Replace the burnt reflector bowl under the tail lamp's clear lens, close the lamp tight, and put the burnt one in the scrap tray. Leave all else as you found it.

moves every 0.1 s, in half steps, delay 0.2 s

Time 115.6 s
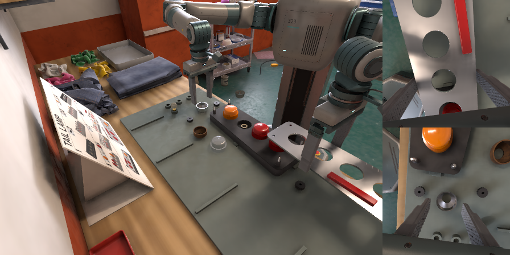C539 R504620447500600500419500441068e477550527 L582611353500600500417500444122e664558373

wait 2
R501514501
R500528500
R501538501
R501538501
R501526501
R501514501
hold
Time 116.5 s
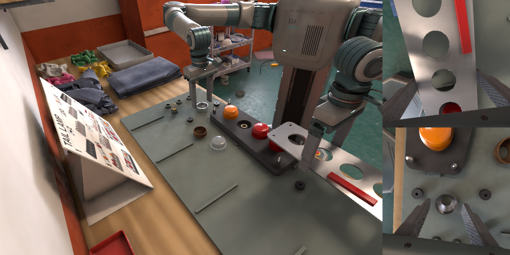C539 R504626446500600500419500441068e476554527 L582611353500600500417500444122e664558373

hold
hold
R501498501500500500479
hold
hold
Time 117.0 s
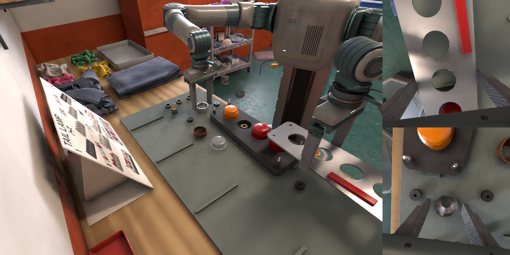C539 R504628446500600500419500441065e476554527 L582611353500600500417500444122e664558373

hold
R501496501
R501486501
R501472501
R501454501
R501444501
R506438497e506466495
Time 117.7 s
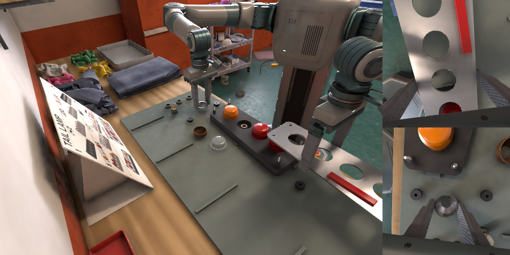C539 R504625446500600500419500441050e477553527 L582611353500600500417500444122e664558373

R513436491
R528434475
R546434459
R564440440
R579450424e542466406
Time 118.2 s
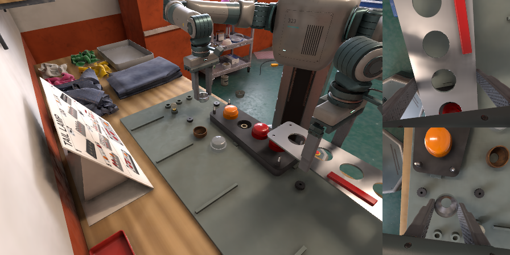C539 R507612444500600500419500441050e479545523 L582611353500600500417500444122e664558373

R590464414e550472396
R594476410e555480391
R597490410e560492390
R594502413e561500397
R586514420e559508407
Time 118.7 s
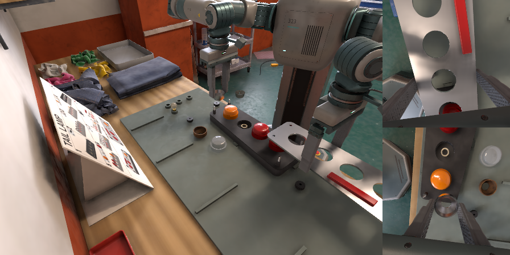C539 R524604427500600501419500441050e490539501 L582611353500600500417500444122e664558373

R576522429e554514419
R557532446
R539540465
R519544483
R506544495
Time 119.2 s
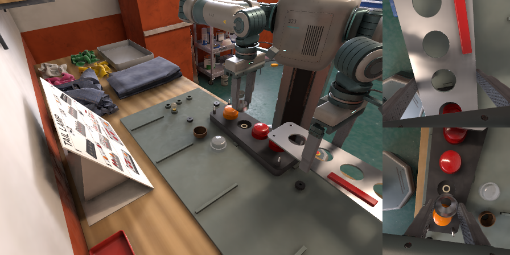C539 R541608411500600501419500441050e501541485 L582612353500600500417500444122e664558373

R501538501
R503530503
R500518503
R500510503
hold
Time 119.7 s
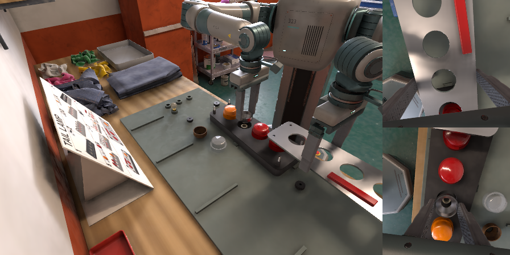C539 R543617410500600500419500441050e501546483 L582611353500600500417500444122e664558373

hold
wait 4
R498498504
hold
hold
hold
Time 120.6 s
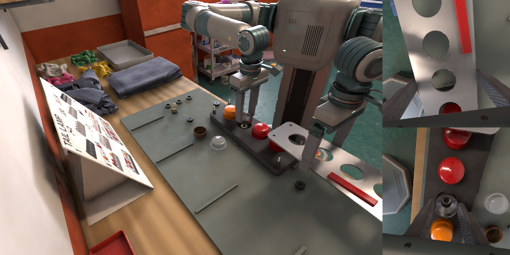C539 R542618410500600500419500441050e500547484 L582612353500600500417500444122e664558373

R500508503
R500518503
R500524503
R500520503
R500514503
R500510503
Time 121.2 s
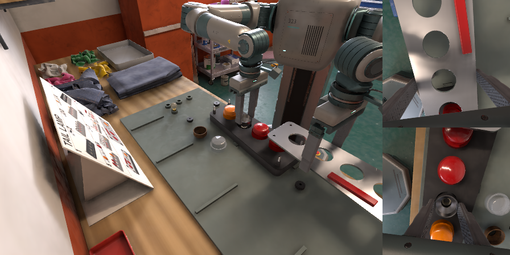C539 R542621410500600501419500441050e500549483 L582612353500600500417500444122e664558373

R500510503e500504500
R500510503
R500508503
R501508504
hold
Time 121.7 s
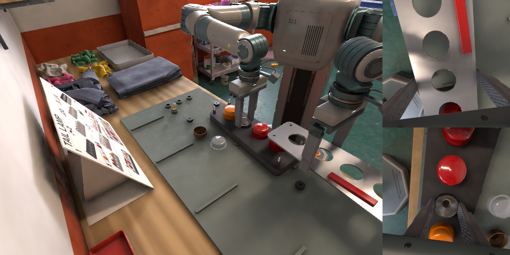C539 R542624410500600500419500441050e500550483 L582612353500600500417500444122e664559373

hold
R500500503
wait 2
L500496503
R500498503500500500518
hold
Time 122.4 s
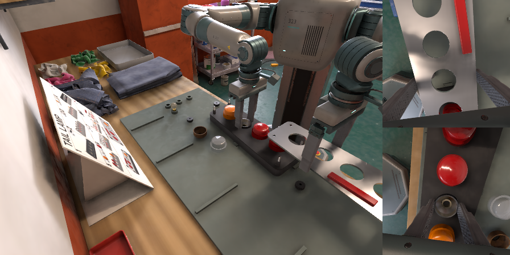C539 R542625410500600500419500441050e500550483 L582611353500600500417500444122e664559373

hold
R500498503
R500496503
R500480503
R498460504
R491448508
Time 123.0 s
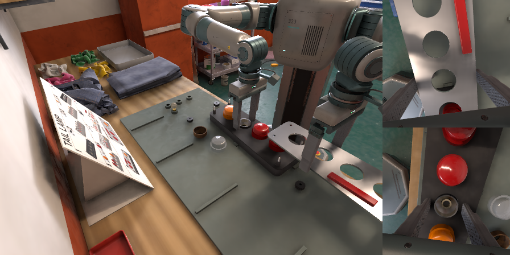C539 R542624410500600501419500441068e500550483 L582611353500600500417500444122e664559373

R479444513
R458448525
R434452538e466478552
R412460549e457482566
R398466557e452488575
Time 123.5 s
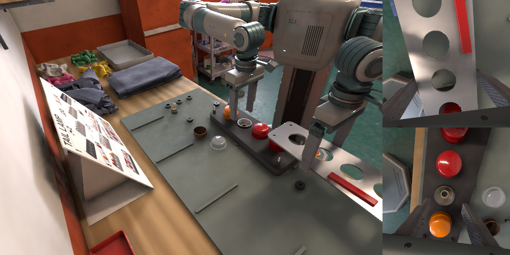C539 R536614413500600500419500441068e497544489 L582611353500600500417500444122e664558373

R390476561500500500500e452498578
R388482563e453506580
R386488565e458508578
R386492565e462508577
R385498563
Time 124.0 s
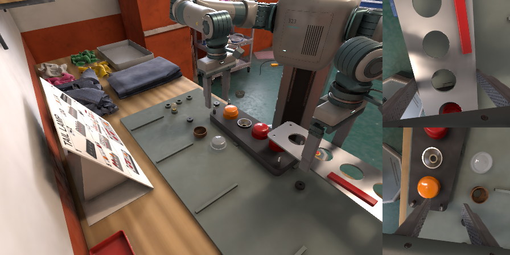C539 R513609425500600500419500441068e486543506 L582611353500600500417500444122e664558373

R385502563
R386510562
R390514561
R401522557e480522556
R412528549e485520546
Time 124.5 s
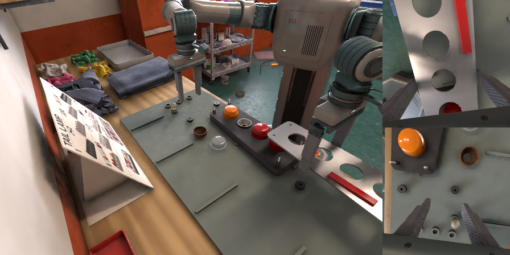C539 R488610437500600500419500441068e479547522 L582611353500600500417500444122e664558373

R434536538e490518533
R456540526e492526518
R476546516e495524507
R490550507e496530498
R497546503e497526494
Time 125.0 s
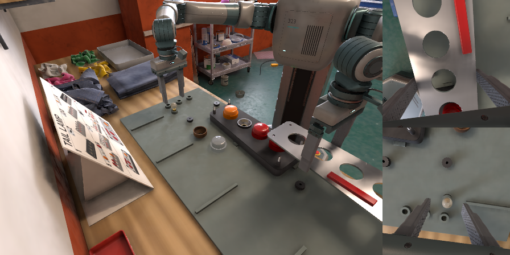C539 R474618445500600500419500441068e476551530 L582611353500600500417500444122e664558373

R501536501e499520493
R504522502
hold
R501502501
hold
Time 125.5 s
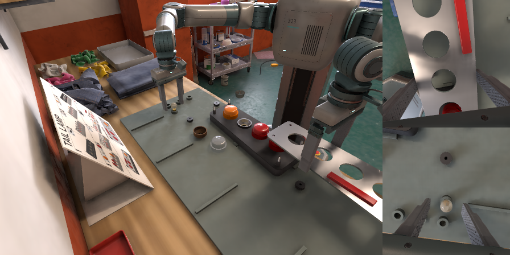C539 R474625445500600500419500441068e475554530 L582611353500600500417500444122e664558373

hold
hold
hold
R503498500
hold
hold
R503498500
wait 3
R501498501500500500460
R501498501500500500460
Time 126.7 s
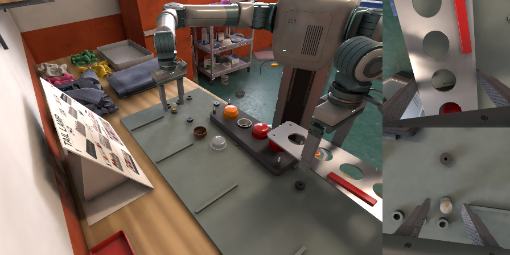C539 R474626444500600500419500441068e476554530 L582611353500600500417500444122e664558373

R501498501500500500460
R503498503500500500483
hold
hold
R501494501
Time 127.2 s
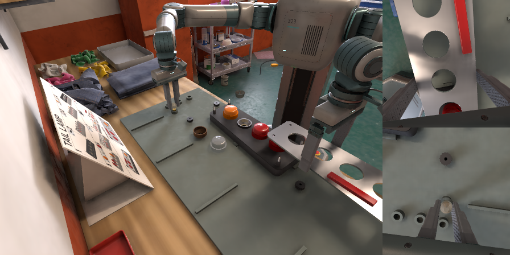C539 R474626444500600500419500441024e476554530 L582611353500600500417500444122e664558373

R501486501
R501474501
R501464501
R504452499
R510444496
R528438489
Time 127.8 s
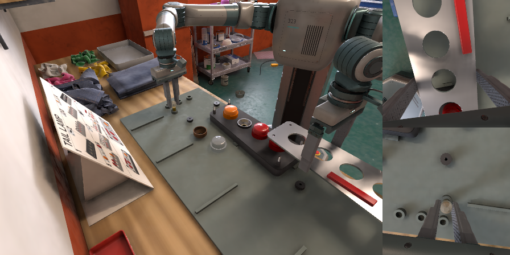C539 R474622445500600500419500441024e476552530 L582611353500600500417500444122e664558373

R549436477
R573438464e518464454
R592444453e523464442
R606456448e526468433
R614464444e530476425
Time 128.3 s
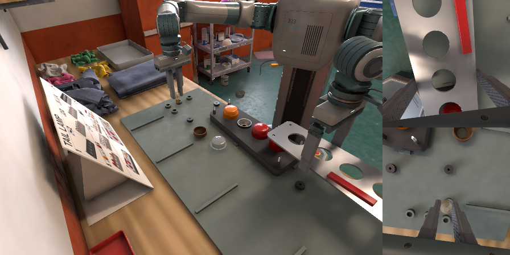C539 R483609440500600500419500441024e479545524 L582611353500600500417500444122e664558373

R616474441e533482422
R618482440e537484418
R621488440e541484417
R621494440
R618500440
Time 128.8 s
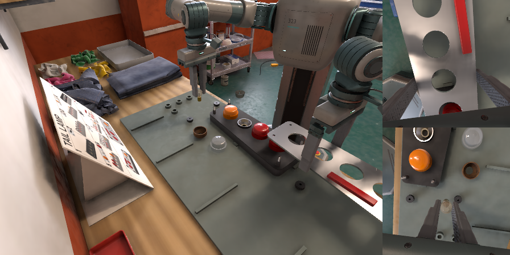C539 R507603428500600500419500441024e486540508 L582611353500600500417500444122e664558373

R618508440
R611514444e553504418
R602520449e551506425
R583528461e543512437
R561534472
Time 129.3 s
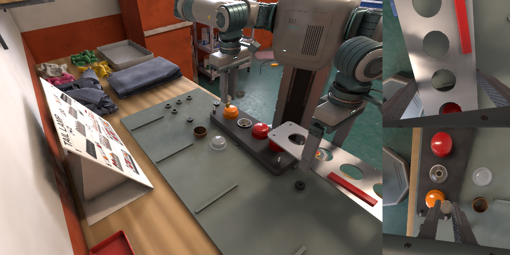C539 R532604415500600501419500441024e497539490 L582612353500600500417500444122e664558373

R539540484
R519540494
R506536500
R501528501
R500520503
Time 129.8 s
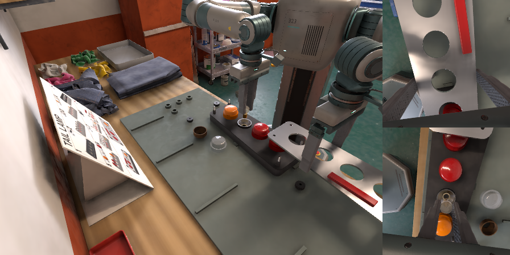C539 R543612410500600501419500441024e501543484 L582612353500600500417500444122e664558373

R500512503
hold
hold
hold
hold
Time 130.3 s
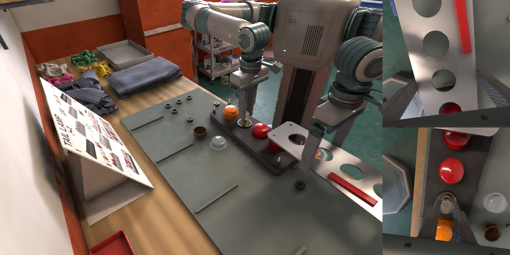C539 R543616410500600500419500441024e501545484 L582611353500600500417500444122e664558373

hold
R498498504
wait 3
R500508503
R500518503
R500522503
R500518503
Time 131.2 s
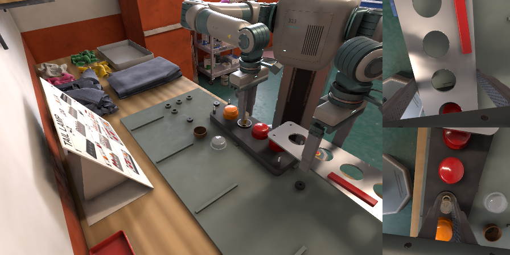C539 R542617410500600500419500441024e500546484 L582611353500600500417500444122e664558373

R500514503
R500512503
R500512503
R500510503
R500510503
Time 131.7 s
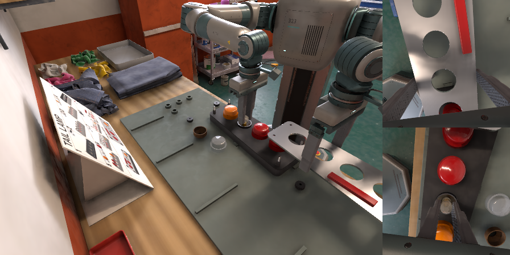C539 R542621410500600500419500441024e500548483 L582611353500600500417500444122e664558373

R500508503
R500506503
hold
R500500503
R500496503e503498497
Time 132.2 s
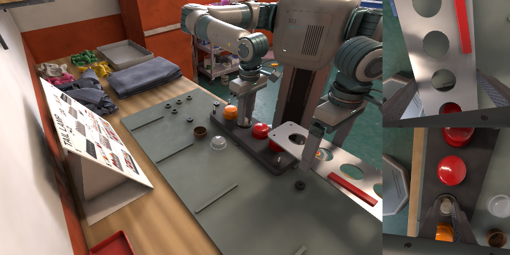C539 R542623410500600500419500441024e500549483 L582611353500600500417500444122e664558373

Re503492500
hold
hold
hold
hold
R500494503500500500540
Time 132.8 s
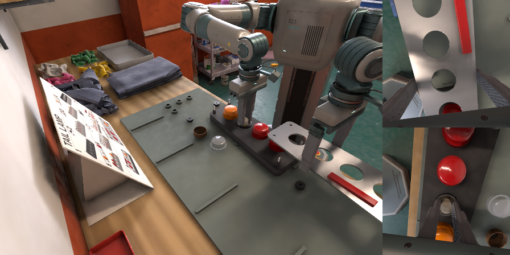C539 R542623410500600500419500441024e500548483 L582611353500600500417500444122e664559373

R500494503500500500540
R501496504500500500529
hold
R500494503
R500484503
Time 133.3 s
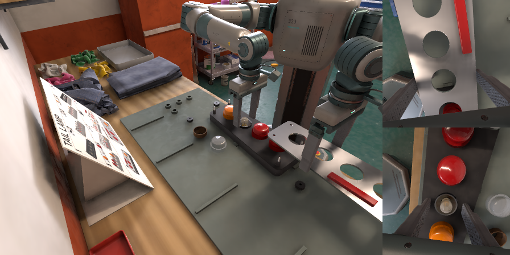C539 R542622410500600500419500441068e500548484 L582611353500600500417500444122e664558373

R500470503
R500458503
R492454497
R478460485
R459472469
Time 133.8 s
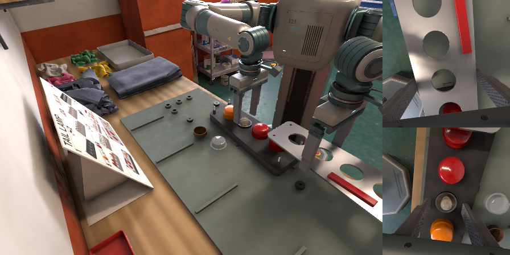C539 R542616410500600500419500441068e501545484 L582611353500600500417500444122e664559373

R440484454
R424496442
R414506434e524520470
R416514439
R426520445
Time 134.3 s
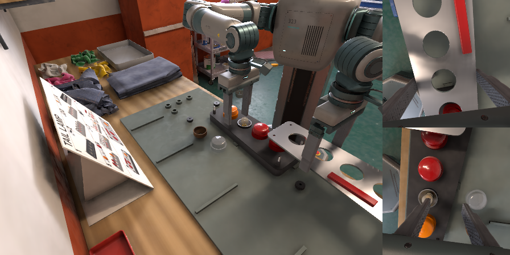C539 R530613399501600501419501441068e504546480 L582611353500600500417500444122e664558373

R443522457
R459518469
R473512482
R485506492
hold
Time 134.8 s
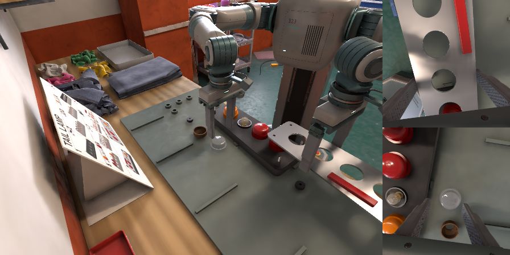C539 R518617389500600501419501441068e509550474 L582612353500600500417500444122e664558373

hold
hold
R500508500
R500518500
R501532501
R500538503
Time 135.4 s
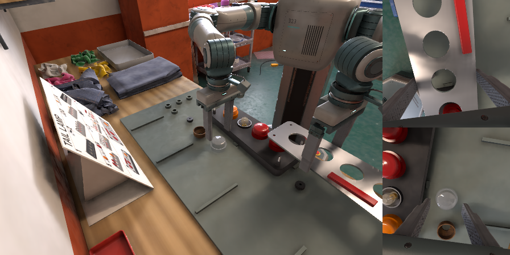C539 R517619389500600500419500441068e509552474 L582611353500600500417500444122e664558373

R501536504
R501528504
R500516503
R500508503
hold
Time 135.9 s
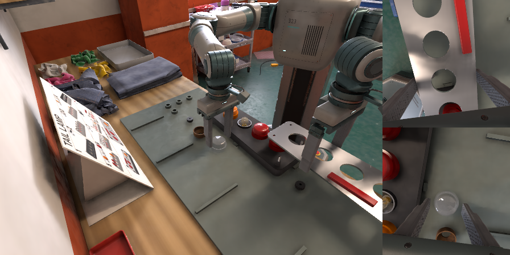C539 R517626389500600500419500441068e509556474 L582611353500600500417500444122e664558373

hold
hold
R500498503500500500477
hold
hold
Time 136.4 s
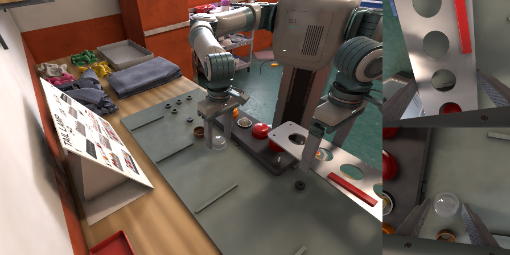C539 R517627388500600500419500441067e509556474 L582611353500600500417500444122e664558373

hold
R501496504
R501486504e506492497
R500472503e507484499
R500456503e509478498
R501444504e510474496
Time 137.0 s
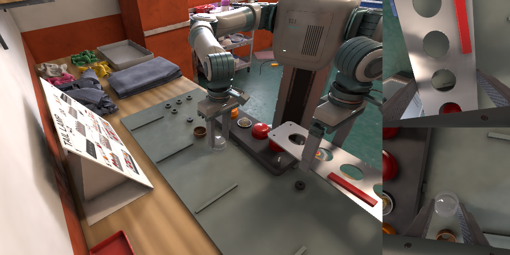C539 R517626388500600500419500441048e509555474 L582612353500600500417500444122e664558373

R505438509e509470498
R512436513
R531436529
R551438545
R573448563
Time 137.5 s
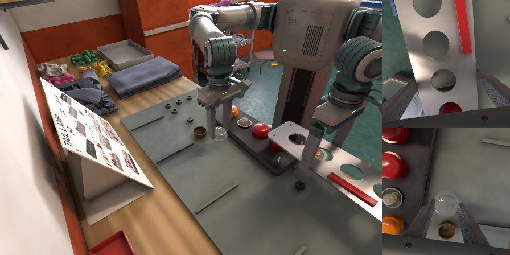C539 R518614389500600500419500441048e509547475 L582612353500600500417500444122e664558373

R587462576e474468537
R588480577e477474534
R584494573
R569510559
R550522544
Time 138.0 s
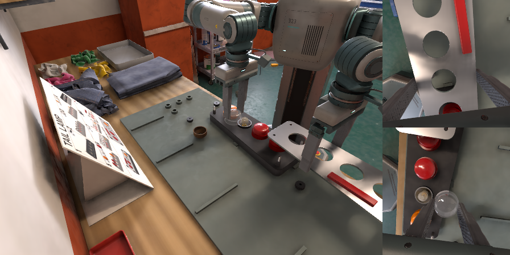C539 R534606403499600499419499441048e503540483 L582611353500600500417500444122e664558373

R530532527
R513534515
R505530506
R501522504
R501514504
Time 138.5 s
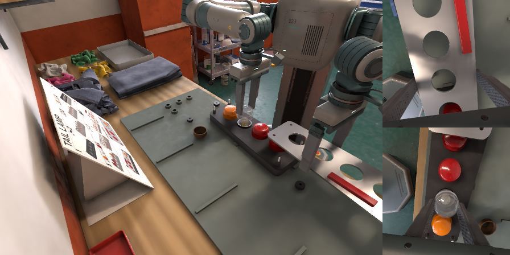C539 R542611410500600500419500441048e501543484 L582611353500600500417500444122e664558373

hold
R500502503
hold
hold
hold
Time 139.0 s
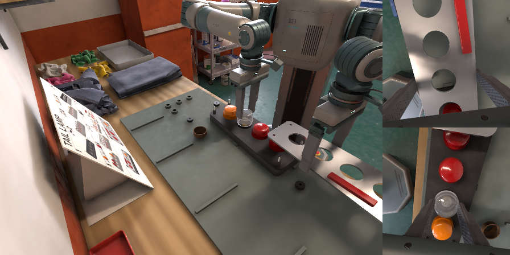C539 R542614410500600500419500441048e501544484 L582611353500600500417500444122e664558373

R500508503
R500518503
R500522503
R500518503
R500512503
R500508503
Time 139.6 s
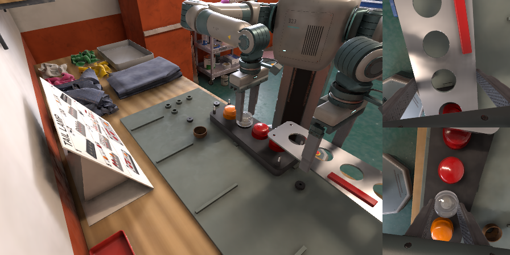C539 R542617410500600501419500441048e500546484 L582611353500600500417500444122e664558373

R500506503
hold
hold
hold
hold
